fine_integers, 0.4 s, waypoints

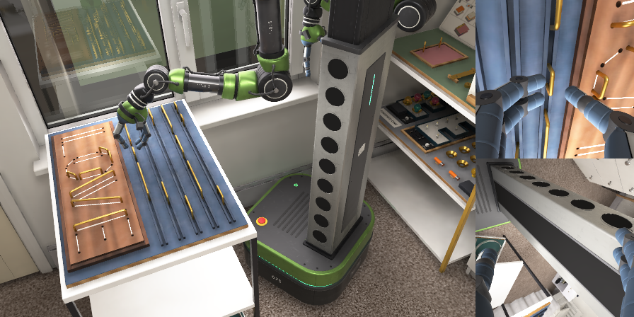R 65 -145 911, -65 27 -71, -76 -20 62, 126, tips 0 -75 146, 12 74 147, -12 74 147. L 364 518 855, 10 18 -98, 49 84 21, 21, tips 0 20 145, 12 -18 147, -12 -18 147. Base. Camera -613 1145 1754, 49 -56 -67, -78 -62 -5
6529,-14540,91051,19994,-18095,-10413,12610,0,-7487,14558,1151,7364,14674,-1152,7364,14674,36448,51833,85527,8017,29688,3160,2127,0,1993,14548,1151,-1838,14681,-1152,-1850,14681,0,0,0

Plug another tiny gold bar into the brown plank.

6566,-14504,91044,19991,-18099,-10417,12610,0,-7483,14560,1152,7360,14675,-1151,7360,14675,36498,51746,84760,8062,29659,3134,1764,0,1694,14549,1151,-1438,14681,-1152,-1449,14681,-2,-7,-4
